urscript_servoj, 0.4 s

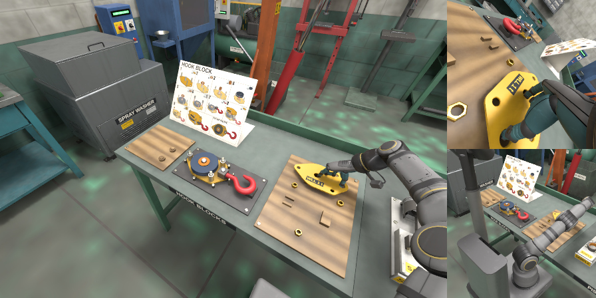R joints 20 54 36 60 8 69 -89, 574 94 18, 0 -2 -100, 2 100 -2, 41, tips 13 3 105, 12 76 106, 5 37 54. Torso joints 483. Base. Camera 10 202 589, 61 38 -70, 53 -85 0
servoj([0.3455, 0.9465, 0.6306, 1.0467, 0.1378, 1.2066, -1.5470])
rq_move(125)
set_thumb([0.013, 0.003, 0.105])
set_index([0.012, 0.076, 0.106])
set_middle([0.005, 0.037, 0.054])
set_torso([0.483])
set_base([0.000, 0.000, 0.0000])

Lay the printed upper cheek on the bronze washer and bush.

servoj([0.3444, 0.9277, 0.6360, 1.0270, 0.1434, 1.2377, -1.5311])
rq_move(172)
set_thumb([0.015, 0.040, 0.098])
set_index([0.016, 0.042, 0.103])
set_middle([0.005, 0.038, 0.053])
